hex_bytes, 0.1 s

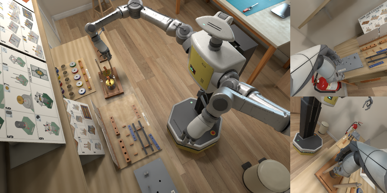R -372 1027 987, 0 100 0, 60 0 -80, 18, tips 16 34 134, 26 68 135, 7 67 135, -11 43 71. L 131 806 274, 0 100 0, 76 0 65, 35, tips 14 -25 134, 26 -77 136, 7 -77 135, -11 -43 71. Base. Camera 2061, -7 85 52, 100 8 0

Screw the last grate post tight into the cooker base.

7F87FF7F47FF80581EE758008008008008008008008008008008008008007FB802800800800A95800800800800800800800800800800800800800800800
